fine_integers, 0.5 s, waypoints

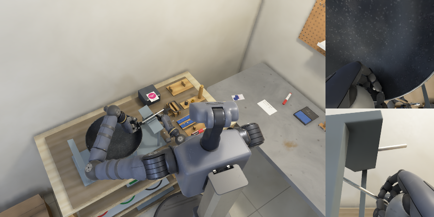R 538 90 108, 67 64 -37, 61 -20 77, 0, tips 18 40 105, 19 55 107, 7 45 63, -11 43 56, -22 42 51. L 483 204 179, 27 -83 -49, 49 -32 81, 0, tips 18 -35 106, 19 -54 108, 6 -44 65, -10 -41 58, -21 -40 52. Base. Camera -417 386 1478, 58 -22 -78, -33 -94 2
53767,8961,10769,16252,19108,16922,0,1774,4017,10533,1899,5490,10728,687,4494,6290,-1053,4313,5625,-2207,4202,5122,48302,20375,17859,19623,7003,-355,0,1820,-3465,10613,1888,-5376,10762,631,-4370,6464,-966,-4102,5755,-2135,-4023,5227,0,0,0

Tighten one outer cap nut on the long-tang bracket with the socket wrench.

53346,9095,10601,18376,23444,14077,0,2181,6495,8747,2697,2490,7526,687,4491,6288,-985,4252,5577,-2167,4206,5124,48382,20355,17665,20889,1944,2893,0,1750,-4061,10325,1996,-4822,10518,630,-4468,6326,-1061,-4296,5566,-2125,-4097,5136,-1,1,1
